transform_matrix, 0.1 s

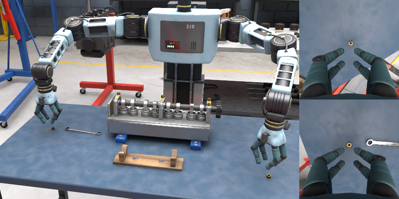R 401 -544 863, 0 0 -100, -2 100 0, 21, tips 19 -18 131, 19 19 131, -19 19 131, -19 -19 131. L 582 342 875, 0 -2 -100, 69 73 -1, 22, tips 18 19 131, 19 -19 131, -19 -18 131, -19 19 131. Base. Camera 1542 127 1516, -89 -17 -41, -19 98 -1
right matrix: -1.000 -0.023 0.000 0.401 -0.023 1.000 0.000 -0.544 0.000 0.000 -1.000 0.863; gripper: 0.021; thumb: 0.019 -0.018 0.131; index: 0.019 0.019 0.131; middle: -0.019 0.019 0.131; ring: -0.019 -0.019 0.131
left matrix: -0.725 0.689 0.005 0.582 0.689 0.725 -0.017 0.342 -0.015 -0.009 -1.000 0.875; gripper: 0.022; thumb: 0.018 0.019 0.131; index: 0.019 -0.019 0.131; middle: -0.019 -0.018 0.131; ring: -0.019 0.019 0.131
base: 0.000 0.000 0.000

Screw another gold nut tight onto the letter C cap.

right matrix: -1.000 -0.026 0.001 0.401 -0.026 1.000 -0.005 -0.545 -0.001 -0.005 -1.000 0.855; gripper: 0.022; thumb: 0.018 -0.018 0.131; middle: -0.019 0.018 0.131; ring: -0.019 -0.018 0.131
left matrix: -0.779 0.627 0.006 0.587 0.627 0.779 -0.007 0.345 -0.009 -0.001 -1.000 0.857; middle: -0.019 -0.019 0.131
